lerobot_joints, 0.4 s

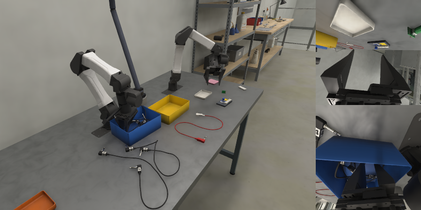R joints 6 -35 147 68 82 -97, 182 -306 885, -3 14 -99, -97 -22 -1, 24. L joints -40 5 114 66 39 -96, 333 390 933, 44 -64 -62, 81 59 -3, 75. Camera 826 -844 1474, -55 69 -48, 79 62 -1
{"right_j1.pos": 6.4, "right_j2.pos": -34.9, "right_j3.pos": 147.3, "right_j4.pos": 68.2, "right_j5.pos": 81.9, "right_j6.pos": -96.6, "right_grip.pos": 32, "left_j1.pos": -39.6, "left_j2.pos": 5.5, "left_j3.pos": 114.5, "left_j4.pos": 66.4, "left_j5.pos": 39.0, "left_j6.pos": -95.7, "left_grip.pos": 100}

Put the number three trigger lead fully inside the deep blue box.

{"right_j1.pos": 7.5, "right_j2.pos": -34.9, "right_j3.pos": 147.3, "right_j4.pos": 68.2, "right_j5.pos": 81.9, "right_j6.pos": -96.2, "right_grip.pos": 56, "left_j1.pos": -39.6, "left_j2.pos": 5.5, "left_j3.pos": 114.5, "left_j4.pos": 66.4, "left_j5.pos": 39.0, "left_j6.pos": -95.7, "left_grip.pos": 100}
